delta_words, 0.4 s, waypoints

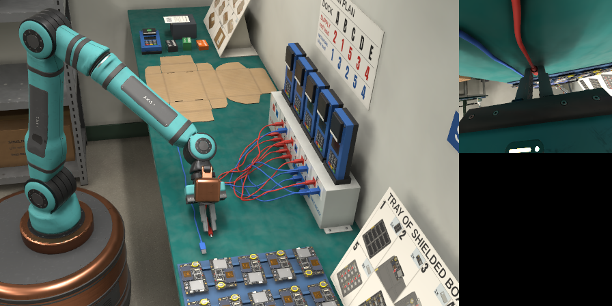R -21 1082 1187, 16 67 -73, 98 0 21, 12. Base. Camera 1098, 2 57 82, 100 -3 0

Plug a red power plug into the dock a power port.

R right 25 up 126 away 101 ccw 24 close 12 B500500500
